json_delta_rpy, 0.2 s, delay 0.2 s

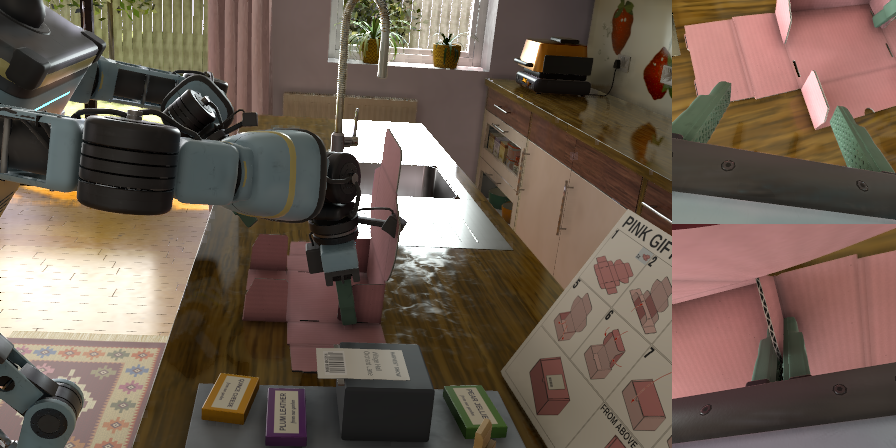R 635 -181 808, 21 1 -98, 0 -100 -1, 2. L 500 58 882, 66 -32 -68, -43 -90 0, 95. Base. Camera 542 -1144 1270, 6 95 -32, 100 -5 7

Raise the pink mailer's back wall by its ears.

{"right": {"position": {"x": -0.4, "y": -1.7, "z": -0.9}, "rotation": {"roll": 3.1, "pitch": -0.3, "yaw": 0.2}, "grip": 0.00}, "left": {"position": {"x": -3.1, "y": -3.0, "z": -28.0}, "rotation": {"roll": -0.1, "pitch": -0.1, "yaw": -2.7}}}
